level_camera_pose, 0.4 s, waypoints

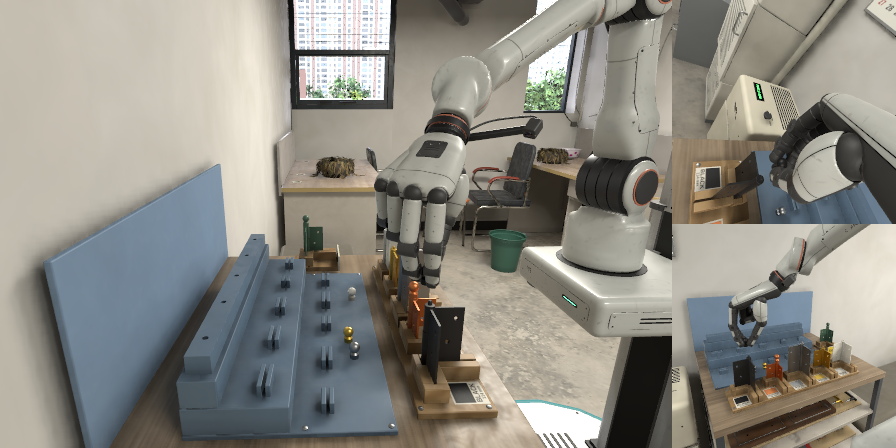R 128 221 516, -6 100 -7, -54 -10 -84, 0, tips 21 55 176, 34 80 178, 8 74 177, -14 59 81, -31 59 73. Base. Camera 359, 0 29 96, 100 0 0
R532555379494600493446490416000t500500500i500500500m500500500r500500500l500500500 B500500500

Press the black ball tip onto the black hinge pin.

R534557379495600493446491416000t501512496i499492497m500496498r500502499l500501499
